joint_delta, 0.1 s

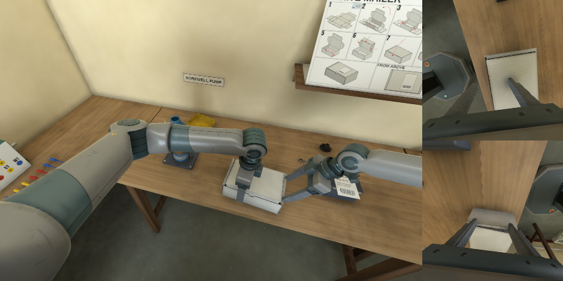R joints 76 56 -104 108 87 -45 -28, 557 -226 84, 10 43 -90, -97 23 0, 90. L joints 69 10 -89 99 65 -89 -16, 529 -55 93, 6 -1 -100, 97 -24 7, 90. Torso joints 780. Base. Camera 133 11 728, 70 10 -71, 15 -99 0

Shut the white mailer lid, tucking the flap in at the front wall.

R494491493492486498508501 L490500494496495506498499 T499 B500500500
